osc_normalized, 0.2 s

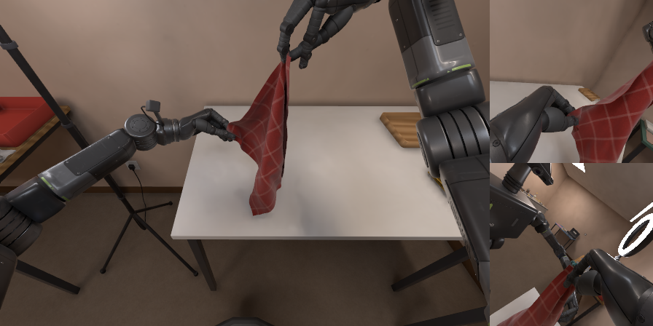R 485 -92 1215, -17 44 -88, -41 78 47, 0, tips 9 59 117, 20 37 120, 4 67 125, -13 52 122, -27 54 109. L 562 37 997, -24 -90 -37, -92 33 -20, 0, tips 15 -41 126, 21 -52 126, 4 -48 126, -12 -47 122, -27 -49 109. Base. Head 0 42. Camera 112 0 1349, 69 0 -72, 0 -100 0

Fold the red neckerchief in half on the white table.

[0.000, 0.000, 0.000, 0.000, 0.000, 0.000, 1.00, 0.000, 0.000, 0.000, 0.000, 0.000, 0.000, 0.000, 0.000, 0.000, 0.000, 0.000, 0.000, 0.000, 0.000, 0.000, 0.000, 0.000, 0.000, 0.000, 0.000, 0.000, 1.00, 0.000, 0.000, 0.000, 0.000, 0.000, 0.000, 0.000, 0.000, 0.000, 0.000, 0.000, 0.000, 0.000, 0.000, 0.000, 0.000, 0.000, 0.000, 0.000, 0.000]
